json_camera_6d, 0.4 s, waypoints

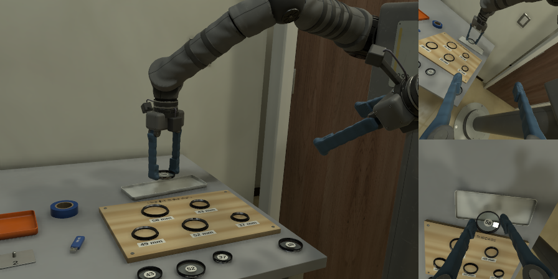R -121 83 1128, -5 97 24, 64 -16 75, 59. L 253 -24 795, -42 26 87, 70 -51 49, 124. Camera 429, 5 -97 -25
{"right": {"position": [-0.121, 0.083, 1.128], "rotation": [-0.764, -0.193, 0.615, 0.643, -0.155, 0.750], "gripper": 0.059}, "left": {"position": [0.253, -0.024, 0.795], "rotation": [-0.573, -0.819, -0.033, 0.704, -0.512, 0.492], "gripper": 0.124}}

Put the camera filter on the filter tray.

{"right": {"position": [-0.120, 0.102, 1.162], "rotation": [-0.674, -0.218, 0.706, 0.737, -0.135, 0.662], "gripper": 0.055}, "left": {"position": [0.253, -0.024, 0.795], "rotation": [-0.573, -0.819, -0.033, 0.704, -0.512, 0.492], "gripper": 0.124}}
